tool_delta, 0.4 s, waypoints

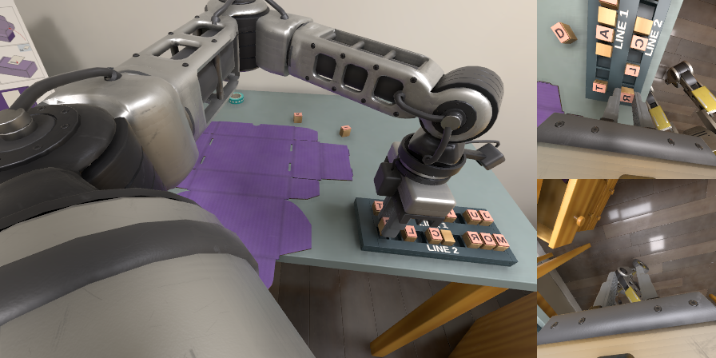R 403 273 -246, 0 100 0, -12 0 -99, 34. L 194 335 228, 0 100 0, -13 0 -99, 21. Base. Head 54 46. Camera 386, 0 72 70, 100 0 0

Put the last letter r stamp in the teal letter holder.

L500500511500500500479 B500500500
